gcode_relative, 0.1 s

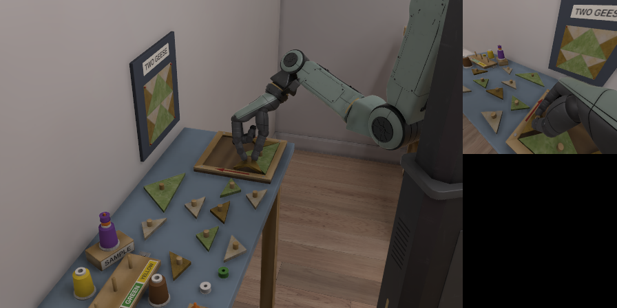R 361 299 907, -45 9 -89, 25 97 -2, 0, tips 20 44 149, 22 71 150, 8 53 84, -13 49 75. Base. Camera -757 566 1603, 84 -16 -52, -19 -98 -1

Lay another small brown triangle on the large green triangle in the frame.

G91 G1 X0.1 Y-1.2 Z-1.2 A-0.1 B0.0 C1.5 S0.0
